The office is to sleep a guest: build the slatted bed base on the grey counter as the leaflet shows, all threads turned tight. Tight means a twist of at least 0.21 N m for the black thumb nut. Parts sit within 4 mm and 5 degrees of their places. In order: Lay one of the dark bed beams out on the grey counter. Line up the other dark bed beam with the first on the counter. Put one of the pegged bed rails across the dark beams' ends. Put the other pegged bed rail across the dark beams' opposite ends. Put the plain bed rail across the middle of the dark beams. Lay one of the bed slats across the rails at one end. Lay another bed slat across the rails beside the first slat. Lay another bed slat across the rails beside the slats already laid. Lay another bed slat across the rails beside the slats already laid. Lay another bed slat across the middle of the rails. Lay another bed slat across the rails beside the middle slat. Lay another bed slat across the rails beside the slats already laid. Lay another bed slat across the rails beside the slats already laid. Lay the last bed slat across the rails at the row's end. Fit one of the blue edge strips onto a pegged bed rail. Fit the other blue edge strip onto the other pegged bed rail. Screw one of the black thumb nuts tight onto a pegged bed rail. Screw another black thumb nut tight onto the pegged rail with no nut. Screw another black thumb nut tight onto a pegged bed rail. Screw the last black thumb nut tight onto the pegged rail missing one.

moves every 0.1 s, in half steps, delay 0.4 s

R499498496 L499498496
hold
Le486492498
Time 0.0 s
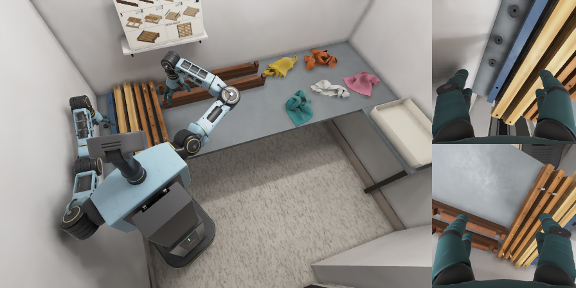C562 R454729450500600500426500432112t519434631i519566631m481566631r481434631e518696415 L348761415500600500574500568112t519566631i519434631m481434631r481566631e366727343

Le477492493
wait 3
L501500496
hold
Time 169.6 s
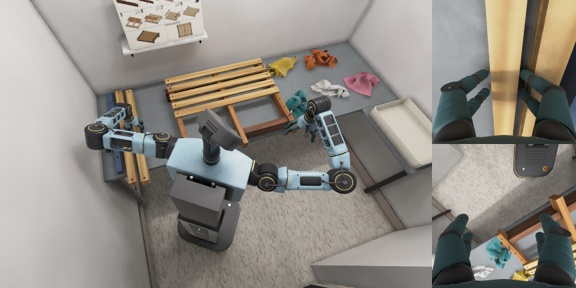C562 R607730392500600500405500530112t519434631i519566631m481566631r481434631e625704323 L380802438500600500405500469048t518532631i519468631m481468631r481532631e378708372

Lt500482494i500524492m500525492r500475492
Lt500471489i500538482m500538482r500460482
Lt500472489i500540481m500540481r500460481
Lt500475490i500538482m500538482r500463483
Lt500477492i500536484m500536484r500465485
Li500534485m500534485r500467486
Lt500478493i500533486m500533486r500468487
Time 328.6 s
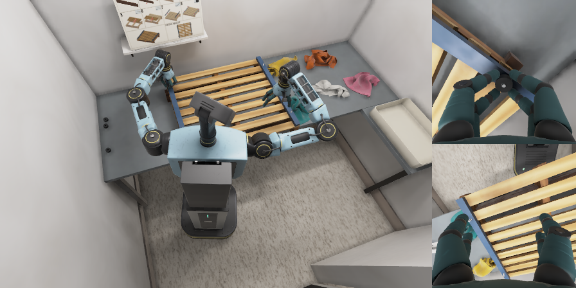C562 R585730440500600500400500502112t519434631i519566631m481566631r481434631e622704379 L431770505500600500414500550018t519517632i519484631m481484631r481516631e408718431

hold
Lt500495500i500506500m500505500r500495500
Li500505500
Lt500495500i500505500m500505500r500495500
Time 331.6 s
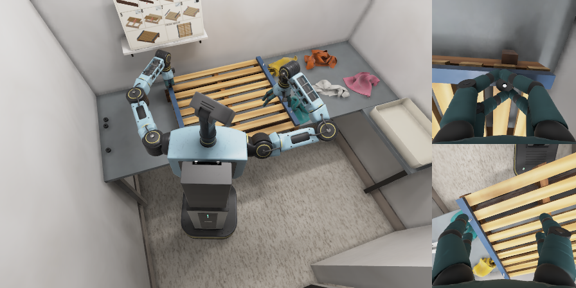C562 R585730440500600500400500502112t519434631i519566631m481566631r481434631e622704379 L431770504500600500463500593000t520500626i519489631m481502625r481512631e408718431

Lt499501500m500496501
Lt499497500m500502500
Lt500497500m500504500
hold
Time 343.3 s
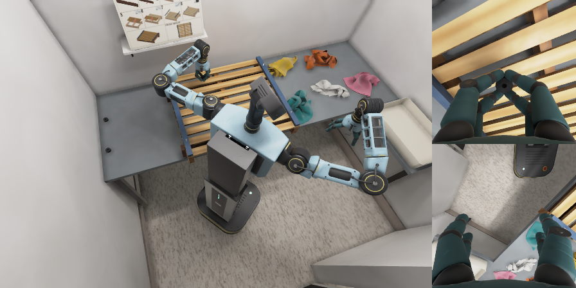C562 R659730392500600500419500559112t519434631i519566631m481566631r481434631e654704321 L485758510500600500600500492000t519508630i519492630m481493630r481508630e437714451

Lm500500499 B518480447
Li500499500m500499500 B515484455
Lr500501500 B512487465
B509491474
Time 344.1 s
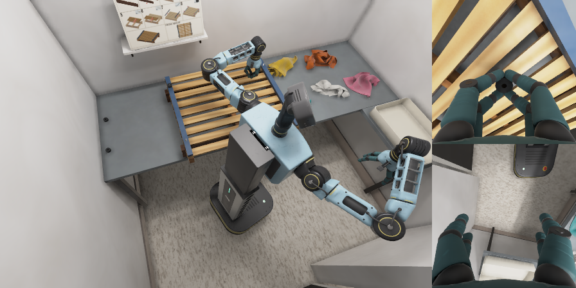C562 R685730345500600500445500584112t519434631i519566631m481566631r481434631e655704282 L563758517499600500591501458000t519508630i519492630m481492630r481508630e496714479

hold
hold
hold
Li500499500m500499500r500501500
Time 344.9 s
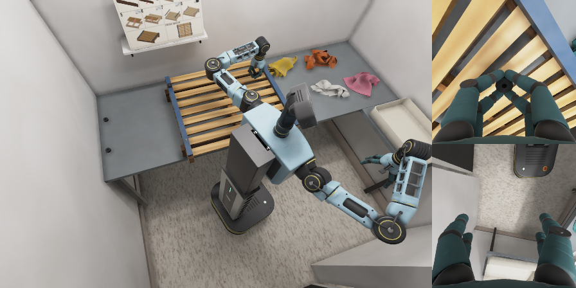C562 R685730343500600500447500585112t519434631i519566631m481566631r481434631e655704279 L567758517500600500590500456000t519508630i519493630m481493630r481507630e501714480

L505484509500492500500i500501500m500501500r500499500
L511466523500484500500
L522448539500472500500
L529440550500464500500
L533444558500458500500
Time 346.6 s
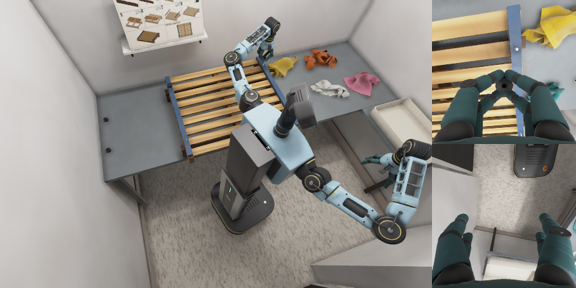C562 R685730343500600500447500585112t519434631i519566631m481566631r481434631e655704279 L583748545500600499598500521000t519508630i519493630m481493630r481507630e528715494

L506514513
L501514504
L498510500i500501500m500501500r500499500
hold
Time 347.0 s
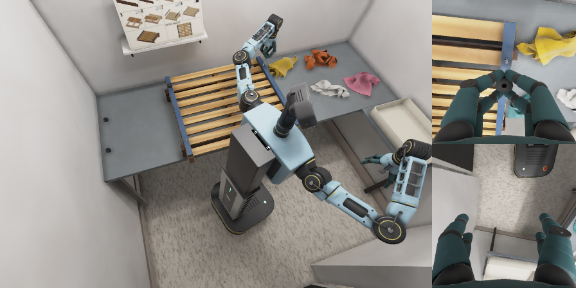C562 R685730343500600500447500585112t519434631i519566631m481566631r481434631e655704279 L587749553500600498592500539000t519508630i519493630m481492630r481507630e540715497

L500502498
hold
Lm500499500
Li500499500r500501500
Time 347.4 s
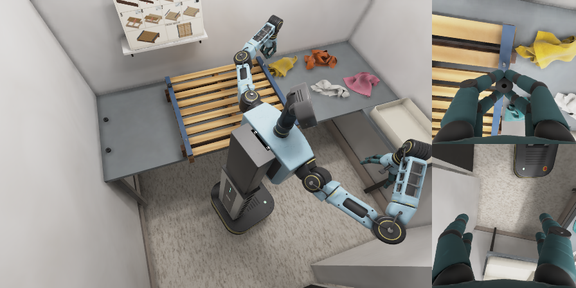C562 R685730343500600500447500585112t519434631i519566631m481566631r481434631e655704279 L588751554500600500590500543000t519508630i519493630m481493630r481508630e542715497

hold
L496508499
L496524503
L495542505r500499500
L493554507i500501500m500501500
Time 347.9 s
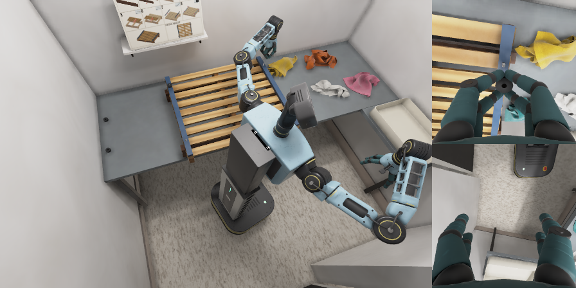C562 R685730343500600500447500585112t519434631i519566631m481566631r481434631e655704279 L589751554500600500590500543000t519508630i519493630m481492631r481507630e541716497

L493556507
L493550505e496508503
L496540501
L498526498500500500500i500499500m500499500r500501500
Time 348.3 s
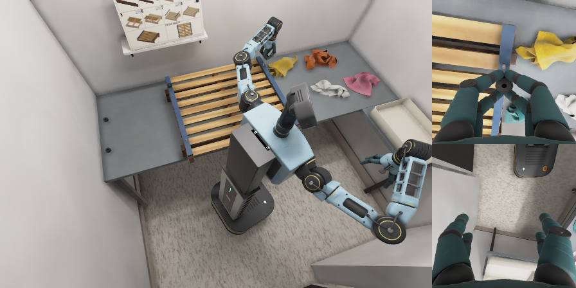C562 R685730343500600500447500585112t519434631i519566631m481566631r481434631e655704279 L588754555500600500590500543000t519508630i519492630m481492630r481508630e541717497

L500518498
L500514498
L500514498
L498514498r500499500
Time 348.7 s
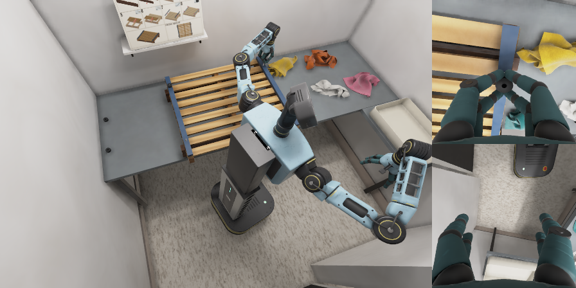C562 R685730343500600500447500585112t519434631i519566631m481566631r481434631e655704279 L587763556500600500590500543000t519508630i519493630m481493631r481508630e540718497

L498514498i500501500m500501500
L498514498
L500512498
hold
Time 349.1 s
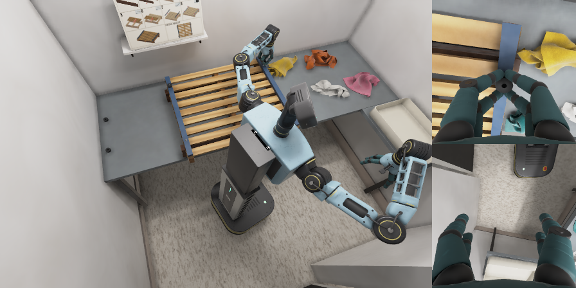C562 R685730343500600500447500585112t519434631i519566631m481566631r481434631e655704279 L588766556500600500590500543000t519508630i519492630m481492630r481508630e540719497

Lm500499500
Li500499500r500501500
hold
hold
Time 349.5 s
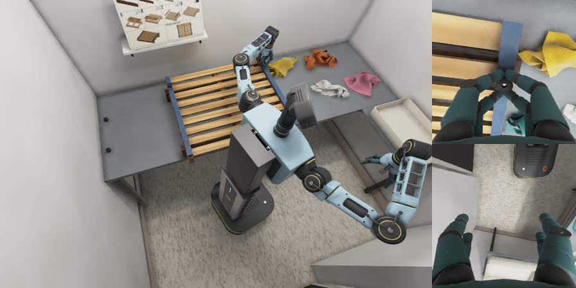C562 R685730343500600500447500585112t519434631i519566631m481566631r481434631e655704279 L587769556500600500590500543000t519508630i519493630m481493631r481508630e540720497

L498500498500544500500
L498500498500590500500i500501500m500501500r500499500
L499500496500626500500
L499500496500640500500t500499500
L500500498500644500500
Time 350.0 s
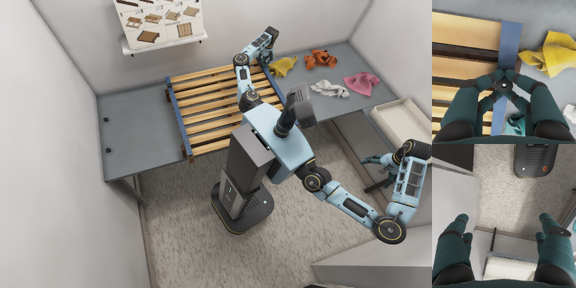C562 R685730343500600500447500585112t519434631i519566631m481566631r481434631e655704279 L588769556500600500591500542000t519508630i519492630m481492630r481508630e540720497

L500500498500644500500t500500501
L497500496500644500500i500501500e498494500
L497500496500644500500t499501500m500499500r500499500
L498500498500644498500i500501500r500501500
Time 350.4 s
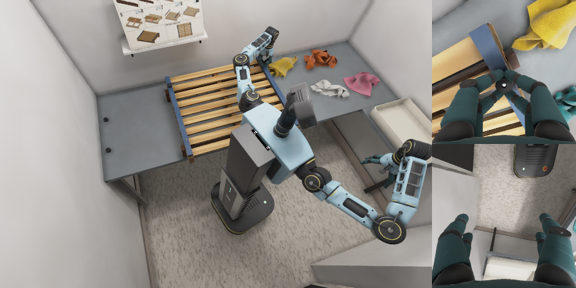C562 R685730343500600500447500585112t519434631i519566631m481566631r481434631e655704279 L588769556500600500597500478000t519507630i519492630m481493630r481508630e540720497

L498500498500644500500
L498500498500644500500i500501500
L499500496500646500500t500501501i500500499
L499500496500646500500
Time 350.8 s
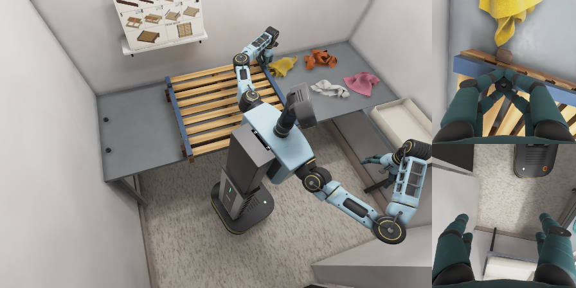C562 R685730343500600500447500585112t519434631i519566631m481566631r481434631e655704279 L588769556500600500551500414000t519507630i519492631m481492630r481507630e540720497

L497498496500646500500i500499500
L500498498500644500500e504496501
L500498498500644500500i500501500
L500498498500644500500
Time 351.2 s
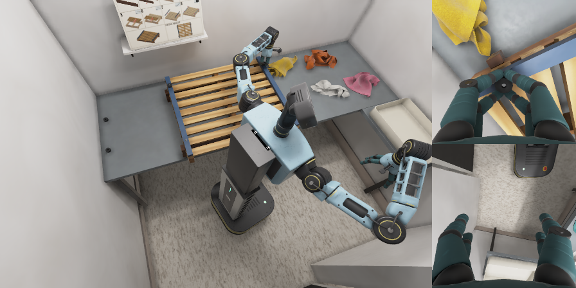C562 R685730343500600500447500585112t519434631i519566631m481566631r481434631e655704279 L588769556500600500474500404000t519507630i519491631m481492630r481508630e539720497

L499498496500644500500
L499498496500644500500
L499498496500646500500
L499498496500646500500e505492503
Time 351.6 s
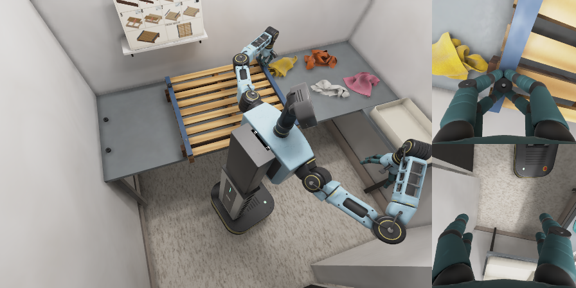C562 R685730343500600500447500585112t519434631i519566631m481566631r481434631e655704279 L588769556500600500412500452001t519508631i519491631m481492630r481508630e539720497

L497498496500646500500
L497498496500644500500
L497498496500644500500
L497498496502644500500
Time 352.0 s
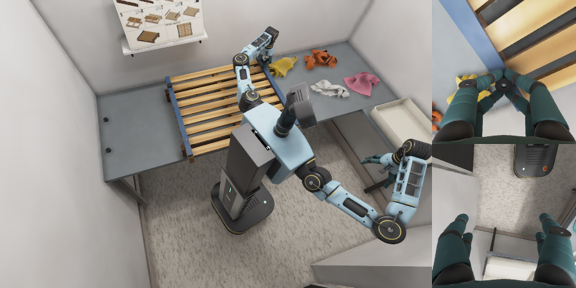C562 R685730343500600500447500585112t519434631i519566631m481566631r481434631e655704279 L588769556500600500405500531001t519508631i519491631m481493630r481508630e539720497

L497498496502644500500
L498498498502644500500t499503500i500498501m500496501r500502501
L498498498500638500500t499506500i500494501m500493501r500505501
L498500498500600500500t500508500i500492500m500491501r500508500
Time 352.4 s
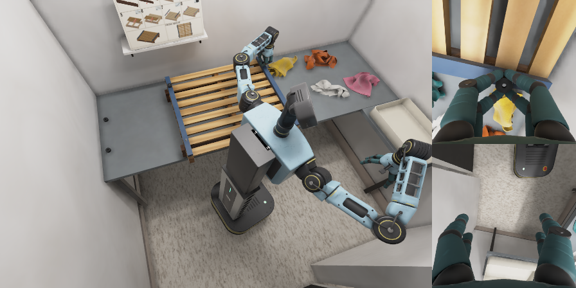C562 R685730343500600500447500585112t519434631i519566631m481566631r481434631e655704279 L588769556500600499456501590001t519508631i519491630m481493630r481509630e539719497

L498500498500550500500t500507500i500492500m500491501r500508500
L500502498500476500500t500506500i500496500m500493500r500505500
L500500498500416500500t500502500m500497500r500502500
L500500498500378500500e502494502
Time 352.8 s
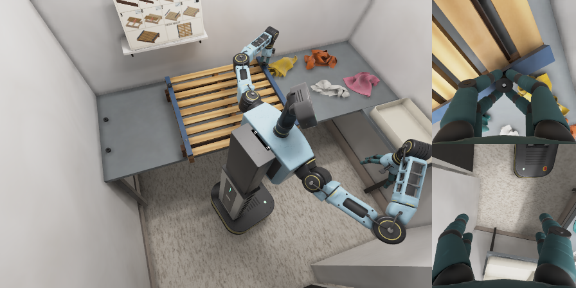C562 R685730343500600500447500585112t519434631i519566631m481566631r481434631e655704279 L588769556500600500525500597004t519510631i519490631m481491630r481510631e539719497

L498498498500360500500t500499500m500501500
L498498498500356500500
L498498498500354500500
L500498498500354500500
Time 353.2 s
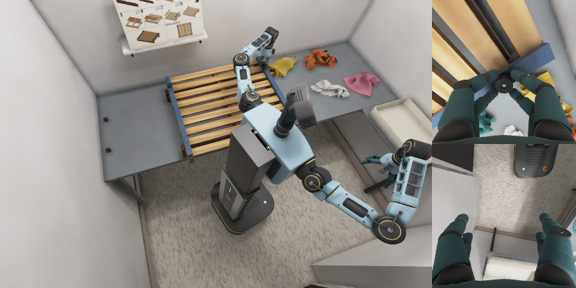C562 R685730343500600500447500585112t519434631i519566631m481566631r481434631e655704279 L588770556500600500521500598019t519518631i519483631m481482631r481517631e540720497

L500498498500354500500
L500498498500354500500
L497498496500354500500
L497500496500354500500
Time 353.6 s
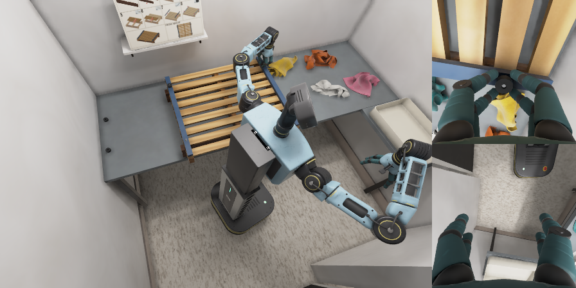C562 R685730343500600500447500585112t519434631i519566631m481566631r481434631e655704279 L587770556500600500444500583018t519517631i519483631m481483631r481517631e539719497

L497500496500354500500e500498500
L500498498500354500500
L500498498500354500500
L500498498500354500500
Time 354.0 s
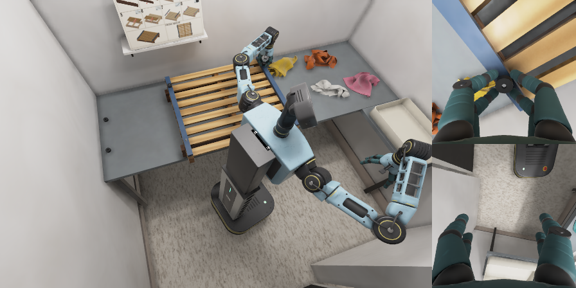C562 R685730343500600500447500585112t519434631i519566631m481566631r481434631e655704279 L588770556500600500401500516018t519517631i519483631m481483631r481517631e539720497

L498498498500354500500
L498498498500354500500
L498498498500354500500e500494500
L500498498502354500500
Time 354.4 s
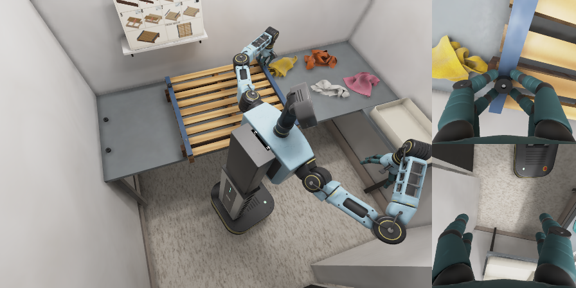C562 R685730343500600500447500585112t519434631i519566631m481566631r481434631e655704279 L588770556500600500420500439018t519517631i519483631m481483631r481517631e540720497

L498498498502352500500
L498498498500352500500
L498500498500354500500
L500500498500354500500
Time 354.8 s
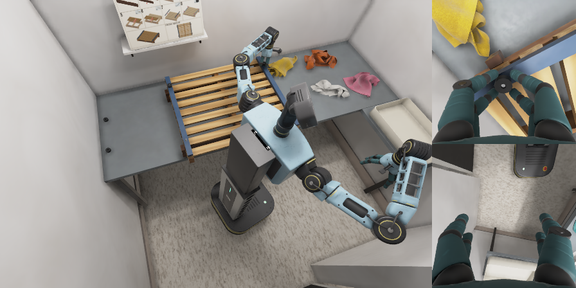C562 R685730343500600500447500585112t519434631i519566631m481566631r481434631e655704279 L588770556500600500480499402018t519517631i519483631m481483631r481517631e540720497

L500498498500354500500
L500498498502354500500
L498498498502354500500t500495500i500505500m500505500r500495500
L498498498500354500500e500496500
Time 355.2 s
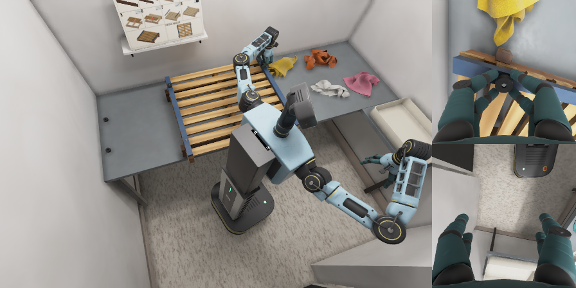C562 R685730343500600500447500585112t519434631i519566631m481566631r481434631e655704279 L587770556500600500566500425018t519517631i519483631m481483631r481517631e540720497

L498498498500362500500t500495500i500505500m500505500
L500498498500398500500t500496500i500504500m500504500r500495500
Lt500494498i500509497m500509497r500491497
Lt500487494i500520490m500520490r500480490
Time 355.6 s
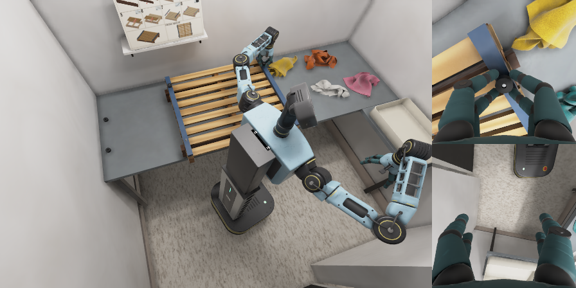C562 R685730343500600500447500585112t519434631i519566631m481566631r481434631e655704279 L588770556500600500600500496014t519515631i519485631m481485631r481515631e540721497

Lt500483491i500525485m500526485r500475486
Lt500488494i500519489m500519490r500481490
Lt499493497i500515493m500514493r500486493
L498496498500524500500t499495499i500512495m500511495r500489495
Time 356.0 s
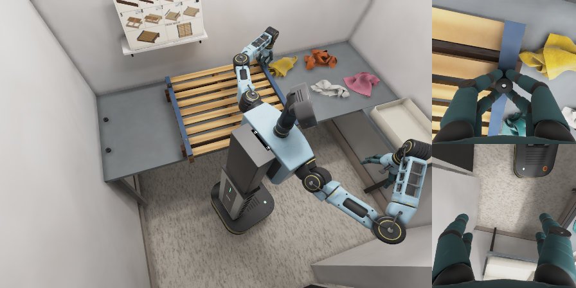C562 R685730343500600500447500585112t519434631i519566631m481566631r481434631e655704279 L588770556500600500588500547004t519510631i519490631m481490631r481510631e540720497

L498496498500568500500t499496499i500510496m500509496r500490496
L500496498500610500500t499496499i500509496m500508496r500491496
L500496498500634500500t499498499i500506497m500506498r500493497
L499498496500642500500t499499500i500504498m500503499r500495498
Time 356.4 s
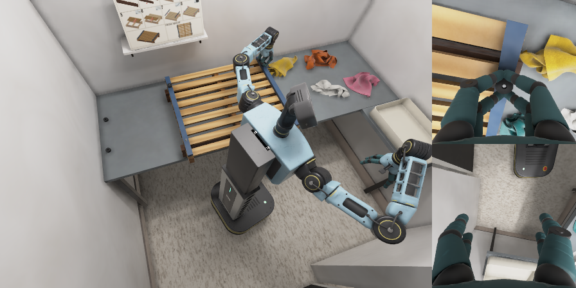C562 R685730343500600500447500585112t519434631i519566631m481566631r481434631e655704279 L588770556500600500587500549000t519505628i519495629m481495629r481506629e540720497

L499498496500646500500t499500500i500503499m500502499r500497499
L497498496500646498500t499501501i500502500m500501500r500498500
L497498496500646498500i500501500m500501500r500499500e498496500
L497498496500646500500t500502501i500501500m500499500r500499500
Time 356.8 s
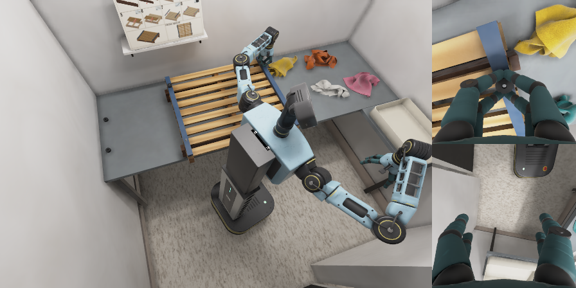C562 R685730343500600500447500585112t519434631i519566631m481566631r481434631e655704279 L588770556500600500600500493000t519505629i519494630m481494630r481507630e540720497

L499498496500646500500
L499498496500648500500i500500499r500500499
L500498498500648500500
L498498498500646500500r500501500
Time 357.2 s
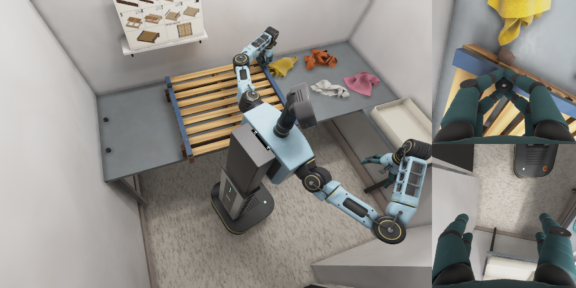C562 R685730343500600500447500585112t519434631i519566631m481566631r481434631e655704279 L588770556500600500564500423000t519506630i519492631m481493630r481508631e540720497

L498498498500646500500i500501500m500499501
L499498496500646500500t499502500e500494500
L499498496500646500500
L499498496500646500500
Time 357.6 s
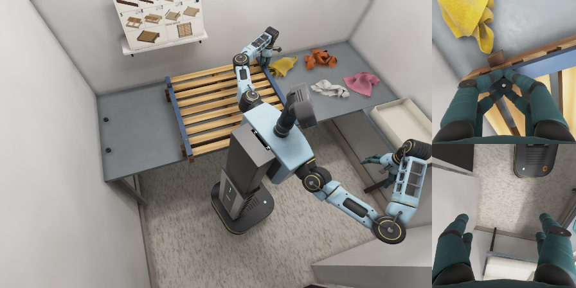C562 R685730343500600500447500585112t519434631i519566631m481566631r481434631e655704279 L588770556500600500487500401000t519507630i519491630m481493630r481508630e539720497

L500498498500646500500
L499498496500648500500t500500501r500499500
L497498496500648500500t500499500i500502499m500501499
L497498496500648500500r500498499
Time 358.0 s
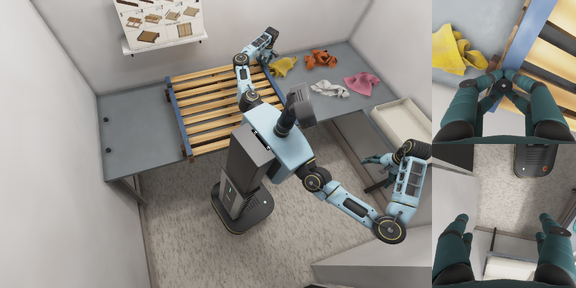C562 R685730343500600500447500585112t519434631i519566631m481566631r481434631e655704279 L588770556500600500419500441001t519508630i519491631m481493631r481508630e539720497

L497498496500646500500r500499500
L499498496500646500500t500501500i500501500m500499500e504496501
L499498496500646500500
L497498496500646500500
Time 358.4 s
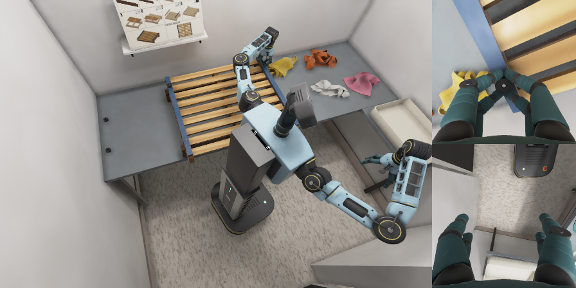C562 R685730343500600500447500585112t519434631i519566631m481566631r481434631e655704279 L588770556500600500402500519000t519508630i519491631m481493630r481508631e539720497

L497498496500646500500
L497498496500646500500t499501501i500499500m500498501r500501500
L498498498502646500500t499504501i500496500m500495501r500504500
L498498498502622500500t500507500i500493500m500491501r500507500
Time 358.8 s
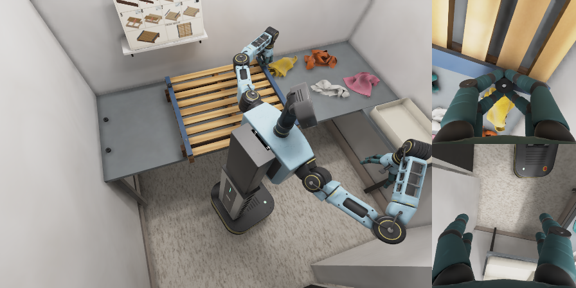C562 R685730343500600500447500585112t519434631i519566631m481566631r481434631e655704279 L588770556500600500447500585001t519508630i519492631m481493630r481509631e539720497

L498498498502580500500t500508500i500492500m500491501r500507500
L498498498500514500500t500507500m500492500r500506500e502492502
L500498498500446500500t500503500m500496500
L500498498500394500500
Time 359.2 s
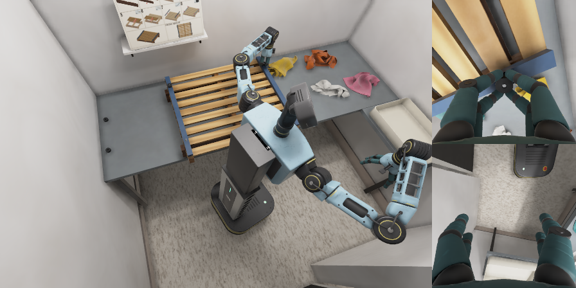C562 R685730343500600500447500585112t519434631i519566631m481566631r481434631e655704279 L588770556500600500525500597004t519510631i519490631m481491630r481510631e540720497

L498498498500366500500
L498498498500356500500
L498498498500354500500
L500500498500354500500
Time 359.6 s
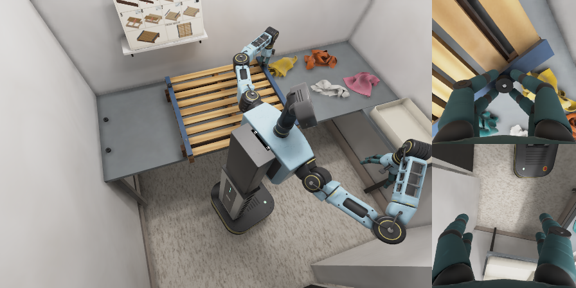C562 R685730343500600500447500585112t519434631i519566631m481566631r481434631e655704279 L588770556500600500530500595018t519518631i519483631m481483631r481517631e539719497

L500500498500354500500
L500500498500354500500e504498501
L498498498500354500500
L498498498500354500500
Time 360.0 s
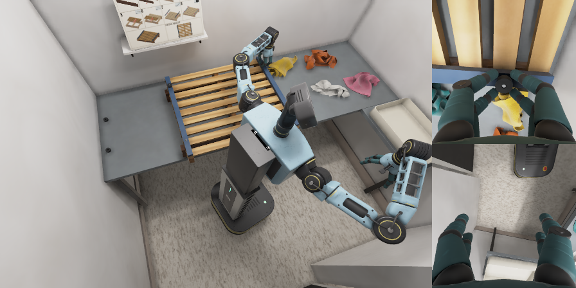C562 R685730343500600500447500585112t519434631i519566631m481566631r481434631e655704279 L587770556500600500453500588019t519518631i519483631m481483631r481517631e539719497

L498498498500354500500
L498498498500354500500
L500498498500354500500
L500498498500354500500
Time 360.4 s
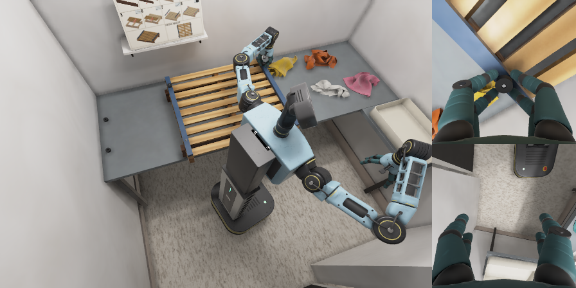C562 R685730343500600500447500585112t519434631i519566631m481566631r481434631e655704279 L588770556500600500404500527019t519518631i519483631m481483631r481517631e540720497

L500498498502354500500e500498500
L498498498502354500500
L498498498502354500500
L498498498500354500500
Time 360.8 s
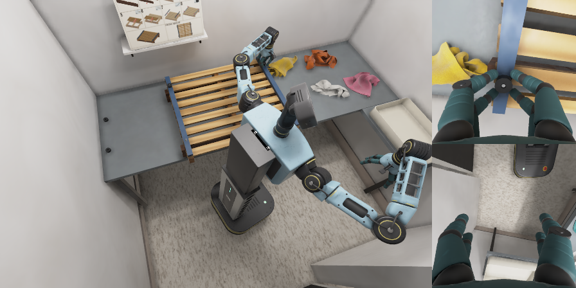C562 R685730343500600500447500585112t519434631i519566631m481566631r481434631e655704279 L588770556500600500415500448019t519518631i519483631m481483631r481517631e540720497

L498500498500354500500
L500500498500354500500e502496500
L500498498500354500500
L500498498502354500500
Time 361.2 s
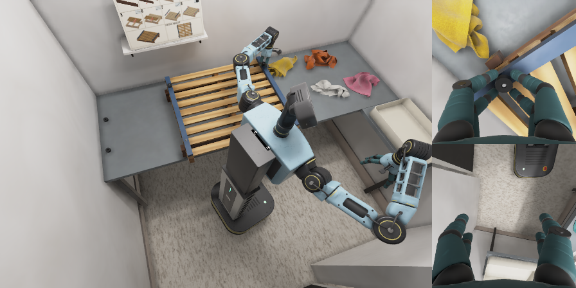C562 R685730343500600500447500585112t519434631i519566631m481566631r481434631e655704279 L588770556500600500479500402019t519518631i519483631m481483631r481517631e540720497

L497498496502354500500
L497498496500354500500
L498498498500354500500
L500498498500354500500t500496500i500504500m500504500r500496500
